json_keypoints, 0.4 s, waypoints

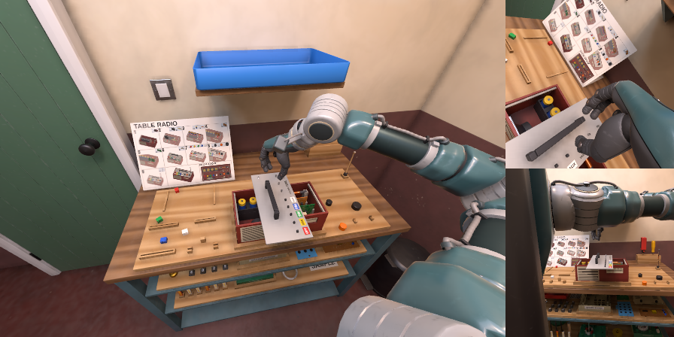R 446 -308 278, 1 0 -100, 99 15 1, 34, tips 16 22 124, 24 71 126, 6 71 125, -10 40 66, -21 39 59. Base. Head -31 40. Camera 125 -49 631, 66 -39 -64, -51 -86 0
{"arm": {"points": [445.3, -307.9, 398.4, 419.7, -312.2, 278.2, 472.9, -304.0, 278.6], "thumb": [15.7, 22.2, 123.9], "index": [23.9, 70.9, 125.7], "middle": [6.2, 71.3, 125.5], "ring": [-9.5, 39.9, 66.0], "little": [-21.1, 38.9, 59.4]}, "base": [0.0, 0.0, 0.000], "head": [-0.532, 0.694]}

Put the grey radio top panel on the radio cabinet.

{"arm": {"points": [444.2, -307.4, 373.0, 424.8, -324.3, 252.7, 466.3, -290.3, 253.2], "thumb": [15.6, 22.4, 123.9], "index": [23.9, 70.8, 125.8], "middle": [5.9, 70.8, 125.6], "ring": [-9.6, 39.9, 65.5], "little": [-20.9, 38.9, 59.4]}}
